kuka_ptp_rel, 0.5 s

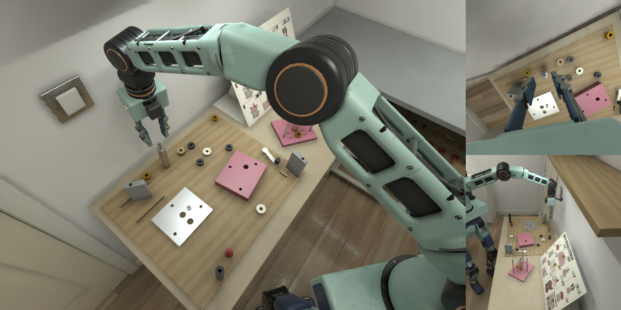R joints -37 62 16 50 -17 66 19, 538 471 178, 7 4 -100, 52 -86 0, 42. Torso joints 431. Base. Camera 68 356 743, 54 -14 -83, -18 -98 4

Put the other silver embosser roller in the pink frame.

PTP_REL {A1 -0.16, A2 4.13, A3 -0.90, A4 1.48, A5 -0.44, A6 -5.62, A7 0.47}
